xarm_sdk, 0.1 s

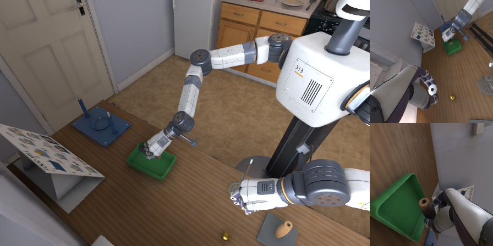R 721 -187 83, 38 -53 -76, 82 58 0, 15, tips 15 26 124, 15 66 125, 7 45 63, -10 42 56, -22 42 50. L 562 240 282, 0 0 -100, -75 67 0, 23, tips 15 -28 124, 23 -66 125, 7 -66 125, -10 -43 56, -22 -42 51. Base. Camera 829 372 854, -31 -61 -73, -89 45 0
right.set_servo_cartesian([721.1, -186.7, 83.1, -179.9, 40.6, 125.4])
right.set_gripper_position(131)
right.move_thumb(14.8, 25.9, 124.2)
right.move_index(15.2, 66.5, 125.2)
right.move_middle(6.8, 44.9, 62.5)
right.move_ring(-9.7, 42.4, 55.7)
right.move_little(-22.0, 41.7, 50.4)
left.set_servo_cartesian([562.1, 240.3, 282.1, 179.8, -0.2, -131.7])
left.set_gripper_position(202)
left.move_thumb(14.9, -28.1, 124.1)
left.move_index(23.1, -66.0, 124.7)
left.move_middle(6.7, -65.7, 125.3)
left.move_ring(-10.1, -42.7, 55.8)
left.move_little(-21.8, -41.8, 50.8)
base.move(0.0, 0.0, 0.0)

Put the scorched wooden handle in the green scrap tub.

right.set_servo_cartesian([721.6, -186.0, 55.8, -180.1, 40.6, 125.3])
right.set_gripper_position(3)
right.move_thumb(16.0, 40.0, 121.0)
right.move_index(17.1, 52.1, 121.1)
right.move_middle(6.8, 45.0, 62.5)
right.move_ring(-9.8, 42.6, 55.6)
right.move_little(-21.7, 41.7, 50.3)
left.set_servo_cartesian([562.2, 240.2, 282.3, 179.8, -0.2, -131.7])
left.set_gripper_position(66)
left.move_thumb(15.7, -37.7, 121.6)
left.move_index(22.4, -61.1, 123.3)
left.move_middle(6.7, -61.0, 123.6)
left.move_ring(-10.2, -42.9, 55.6)
left.move_little(-21.4, -41.8, 50.7)
